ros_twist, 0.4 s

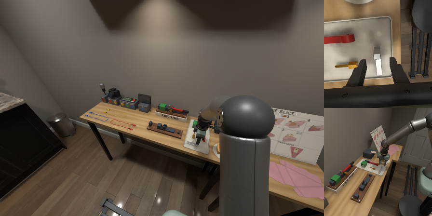R 524 110 80, 0 0 -100, -100 3 0, 44. Camera 14 180 688, 75 28 -60, 35 -94 0

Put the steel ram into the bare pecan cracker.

twist: {linear: {x: 0.003, y: -0.019, z: -0.068}, angular: {x: 0.00, y: 0.00, z: 0.00}}
gripper: {position: 0.044}
